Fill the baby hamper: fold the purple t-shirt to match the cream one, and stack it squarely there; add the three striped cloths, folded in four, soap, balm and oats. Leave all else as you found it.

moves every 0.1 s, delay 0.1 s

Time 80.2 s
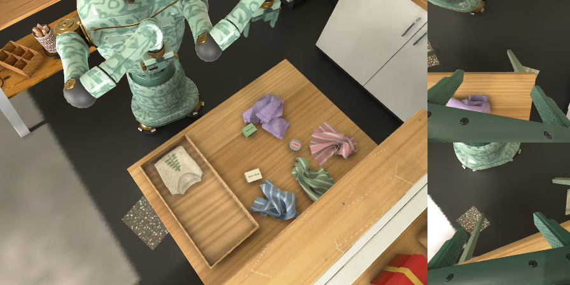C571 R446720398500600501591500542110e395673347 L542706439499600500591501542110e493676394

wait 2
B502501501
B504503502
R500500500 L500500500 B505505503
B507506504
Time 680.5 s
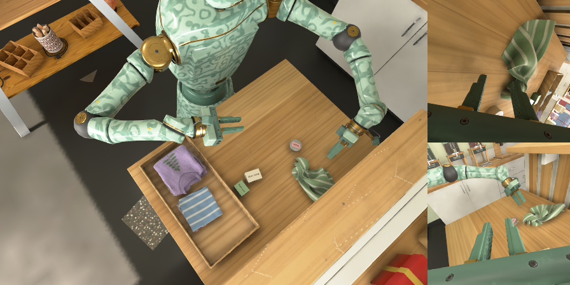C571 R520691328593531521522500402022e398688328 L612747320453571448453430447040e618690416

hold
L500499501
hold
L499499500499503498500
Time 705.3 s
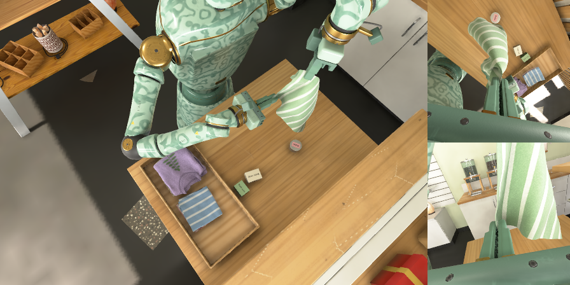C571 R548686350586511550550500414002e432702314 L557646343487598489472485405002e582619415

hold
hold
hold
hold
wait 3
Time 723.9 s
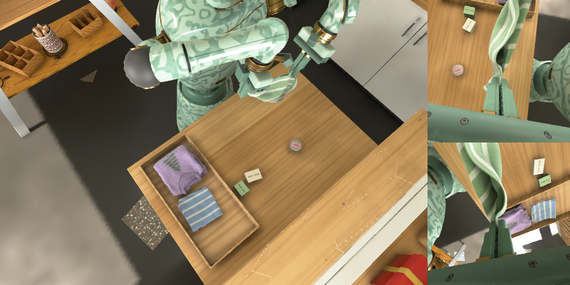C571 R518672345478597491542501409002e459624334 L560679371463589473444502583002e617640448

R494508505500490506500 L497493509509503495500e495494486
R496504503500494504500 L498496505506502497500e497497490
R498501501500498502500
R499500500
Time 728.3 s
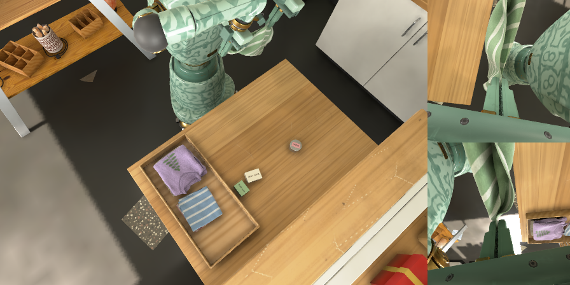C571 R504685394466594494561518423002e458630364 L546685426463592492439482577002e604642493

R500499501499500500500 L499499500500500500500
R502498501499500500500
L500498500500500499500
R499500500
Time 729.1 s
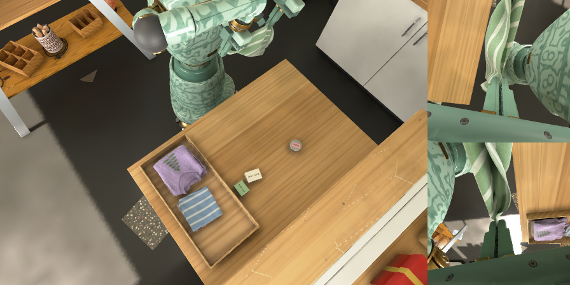C571 R504686394465594495561518423002e458630364 L546685427462592492439482577002e604642493

hold
hold
hold
hold
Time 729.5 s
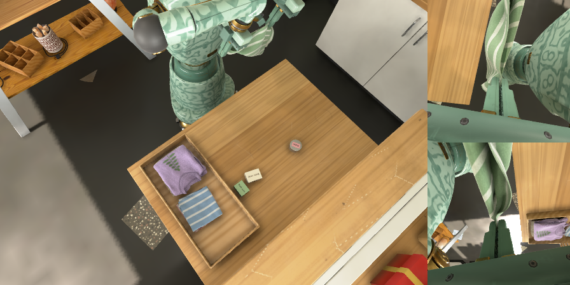C571 R504686394465594495561518423002e458630364 L546685427462592492439482577002e604642493

L499499500497499504509
L499499500493498509500
L500500501491498511500
L500500501491498512500
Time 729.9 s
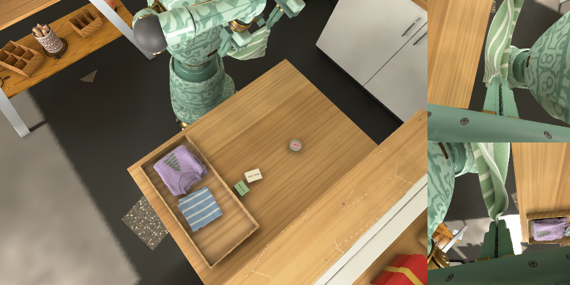C571 R504686394465594495561518423002e458630364 L546685426457590488439482577002e606645496

L499500501492497511500
L499500501492497511500
L500500501492498511500
L501500501491498511500
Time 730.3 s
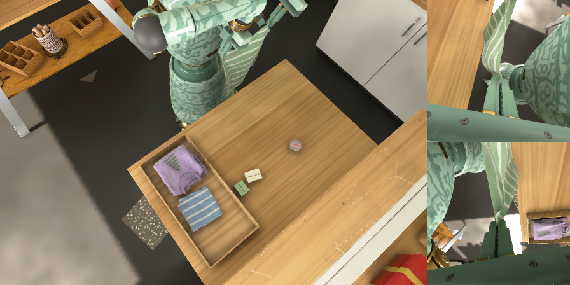C571 R504686394465594495561518423002e458630364 L546685427444579475439481577002e609654505

L501499501491497511500
R499499501 L501498501492497511500
L501498502495499507500
L502499503
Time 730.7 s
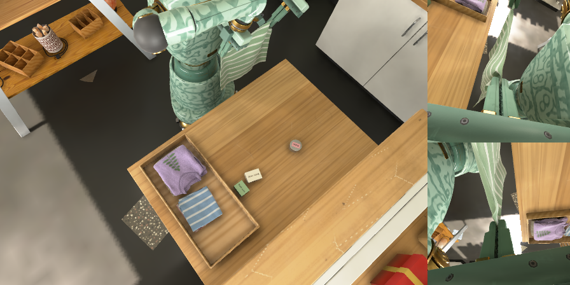C571 R504686394465594495561518423002e458630364 L547685427433565464439481577002e610663513

L502500502
L502500502
L502499502
L501499502
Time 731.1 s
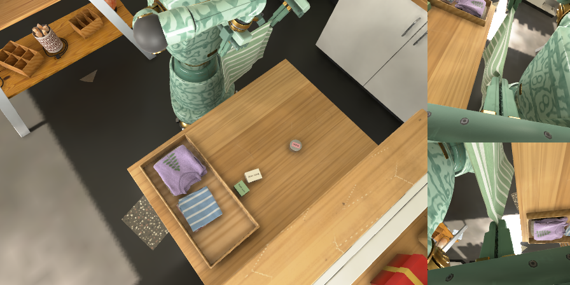C571 R504685394465594495561518423002e458630364 L548685428432563463440481578002e610664515

hold
L500500501
hold
hold
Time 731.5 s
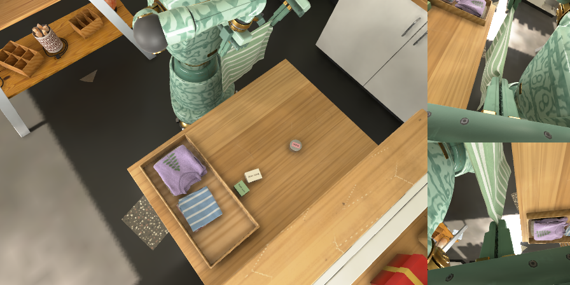C571 R504686394465594495561518423002e458630364 L548685428432563463440481578002e610665516

hold
hold
hold
hold
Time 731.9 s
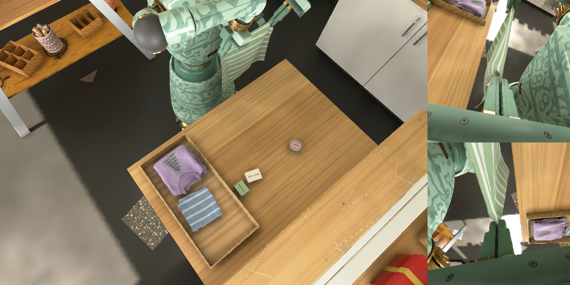C571 R504686394465594495561518423002e458630364 L548685428432563463440481578002e610665516

hold
hold
hold
hold
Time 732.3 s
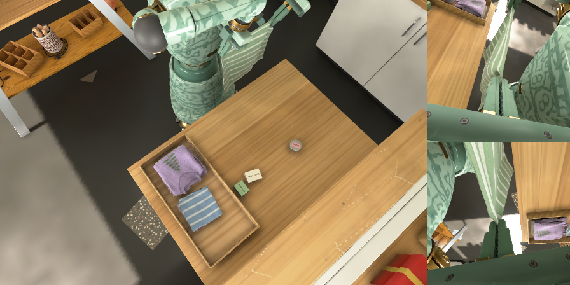C571 R504686394465594495561518423002e458630364 L548685428432563463440481578002e610665516

hold
hold
hold
hold
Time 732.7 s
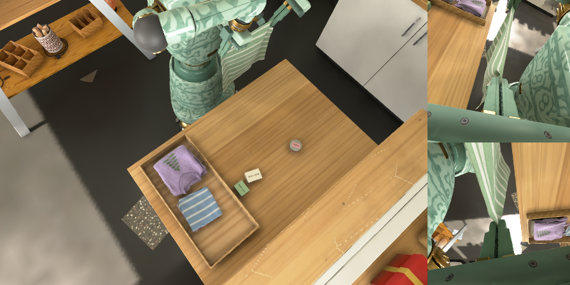C571 R504686394465594495561518423002e458630364 L548685428432563463440481578002e610665516

hold
hold
hold
L500500501503501495490
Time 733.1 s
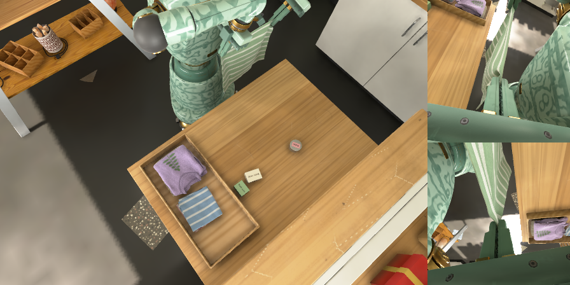C571 R504686394465594495561518423002e458630364 L548685428432563463440481578002e610665516

R499501500500500501500 L499501501507502491500
L498501500509502489500e499479481
R499501500 L498501500509502489500
R499501501 L498501500508502489500
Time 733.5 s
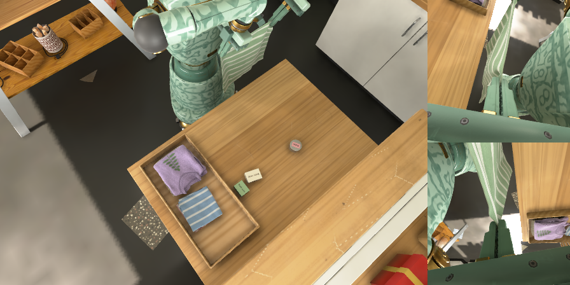C571 R504686394464593495560519422002e459630364 L548685428440574471439481577002e609657509

R499501501 L498500500508503489500
R499501501 L498500500509503489500
R498501501501499500500 L499500500509502489500
L499500501508502489500
